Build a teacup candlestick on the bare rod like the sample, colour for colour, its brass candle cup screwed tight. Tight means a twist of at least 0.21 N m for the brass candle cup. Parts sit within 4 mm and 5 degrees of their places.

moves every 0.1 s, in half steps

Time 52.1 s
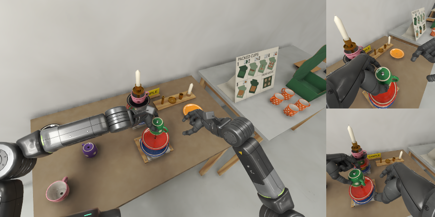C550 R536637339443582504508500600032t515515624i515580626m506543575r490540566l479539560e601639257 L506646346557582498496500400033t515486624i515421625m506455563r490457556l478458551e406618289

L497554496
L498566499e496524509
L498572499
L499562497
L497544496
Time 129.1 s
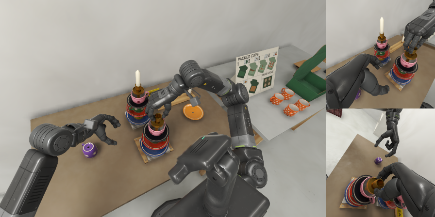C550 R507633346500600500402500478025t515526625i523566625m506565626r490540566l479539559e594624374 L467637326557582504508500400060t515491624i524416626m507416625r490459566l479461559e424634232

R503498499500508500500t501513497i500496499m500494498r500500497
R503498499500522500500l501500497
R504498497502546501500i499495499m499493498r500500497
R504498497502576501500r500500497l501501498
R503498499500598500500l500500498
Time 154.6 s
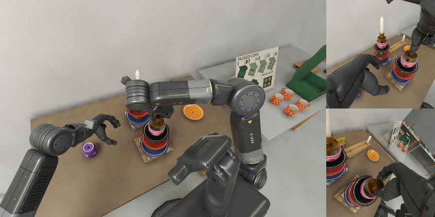C550 R507634346500600500573500568028t514524625i524567625m506568625r490542556l478542551e567582330 L467638326557582504508500400060t515491624i524416626m507416625r490459566l479461559e423634232

R504498497500396500500e566510562
R504498495499394502500
R503500499499394502500t501499500i500501500m500501500r500500503l500499503
R502498501500394500500i500502500r500499504e569544579
R503498499500394500500m500502500r500497505l501498506
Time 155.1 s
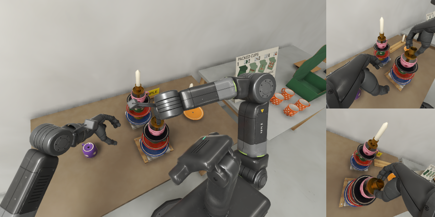C550 R507634346500600500491500600033t514522625i524570625m506570625r490541559l478541553e585586347 L467637326557582504508500400060t515491624i524416626m507416625r490459566l479461559e423634232

R503498499499394502500r500499506l500499503e557578589
R503498499499396502500t501500499l500500503
R504500500500396500500t501501500m500500501r500501503l500500502
R503498499500396500500r500500502
R503498499500396500500
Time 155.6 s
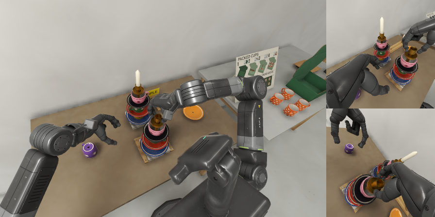C550 R507634346501600500416501554034t515522624i524571625m506571625r490540565l478540558e598605365 L467637326557582504508500400060t515491624i524416626m507416625r490459566l479461559e423634232

R503498499499394502500l500500501
R503498499499398502500t500503500i500498500m500497500l501499502
R502498501501420503500t500506500i500496500m500494500
R503498499502450501500i500496500e468554525
R503498499500486500500t500505500i500496500m500495500
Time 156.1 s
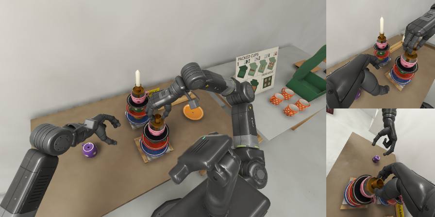C550 R507634346500600500401500483025t515527625i524568625m506566626r490540566l479539560e597621373 L467637326557582504508500400060t515491624i524416626m507416625r490459566l479461559e423634232

R501500498498522499500t500500499i500496500m500499499
R503498499500560500500t500504499i500499500m500497499l500500499
R504498497501588498500t501510497i499498499m500496498r500500498l500500498
R503498499501602498500t501510498r500500497l501500497
R501498498502606501500i499496499m500495498
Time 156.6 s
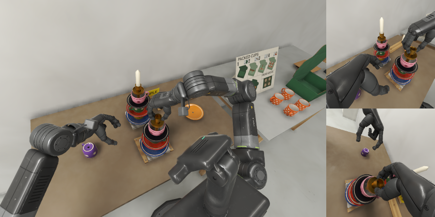C550 R507634346501600499406501534023t515528624i524567625m506566625r490540564l479539558e597614370 L467637326557582504508500400060t515491624i524416626m507416625r490459566l479461559e423635232

R501498498502606501500t502510498r500500497l501500497
R501498498500606500500m500495498r500500497
R502498501500608500500t502512497i499495499m500494498l500500497
R500498500500608500500r500500497e433438444
R500498500501606498500l500500498e438432431
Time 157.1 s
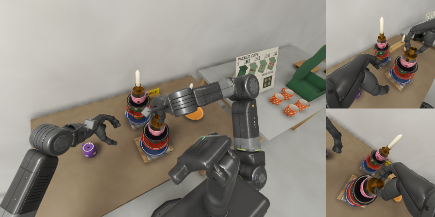C550 R507634346500600500470500595023t514528624i523566625m506565625r491540560l479539554e585599359 L467637326557582504508500400060t515491624i524416626m507416625r490459566l479461559e423634232

R502498501501608498500r499501497l500501498
R502498501500606500500e434460434
R502498501500608500500e440456421
R502498501500608500500t503512497r500501499l500501499e444450403
R502498501500604500500t503509498i500497499m500496499e445456397
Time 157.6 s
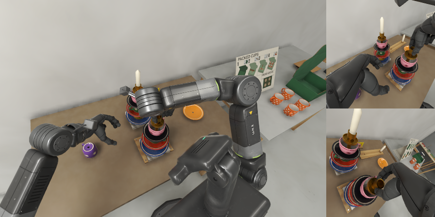C550 R507634345500600500558500582023t514528624i523566625m506565625r490540557l479540552e570585339 L467637326557582504508500400060t515491624i524416626m507416625r490459566l479461559e423634232

R502496501500586500500t501503500i500499500m500499500e451472413
R502496501499562502500t500499500i500501500m500501500r500499501l500499501e460486435
R504498502497516501500t500499500i500501500m500501500e488496479
R504498502497470501500t501499500i500502500m500502500e513506524
R504498500500430500500t501498500i500503500m500502500e540504546
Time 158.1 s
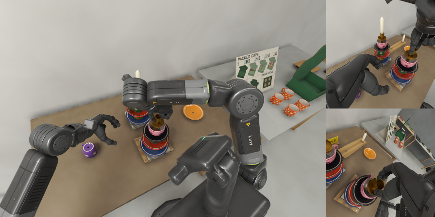C550 R507634346500600500582500558027t513525625i524567625m507567626r490540558l478540553e565581328 L467637326557582504508500400060t515491624i524416626m507416625r490459566l479461559e423634232

R503500499500408500500t500497500i500504500m500504500
R504498497500396500500t500497499i500502500e566506553
R504498497499394502500e570518566
R503498499499394502500t500499500r500500502l501500502
R503498499499394502500t501500500i500501500r500500503l500500503e567546583
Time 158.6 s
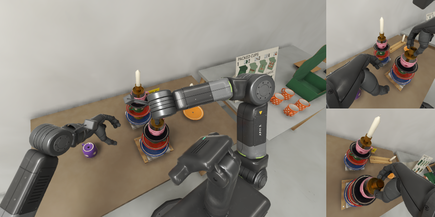C550 R507634346500600500509500600034t514521624i524570625m507570626r490540558l478540553e582584343 L467637326557582504508500400060t515491624i524416626m507416625r490459566l479461559e423634232

R503498499500396500500r500499504
R503498499500394500500t501501500m500501500r500501505l500500502e555580590
R503498499500396500500
R503500499499394502500r500501503l501500502
R503498499499394502500r500500502
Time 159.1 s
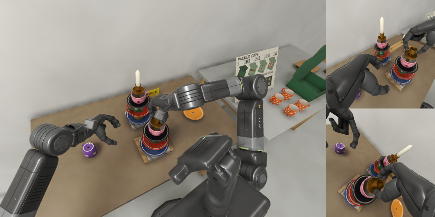C550 R507634346500600500427500568034t515522624i524571625m507571626r490540565l478540556e596602362 L467638326557582504508500400060t515491624i524416626m507416625r490459566l479461559e423634232

R504498500500394500500l500500502
R503498499500394500500l500500502
R502498501499398502500t500502500i500498500m500496499e498564532
R502498501499422502500t500504500i500496500m500494499
R503498499501446503500t500504500i500496500m500495500e468556525
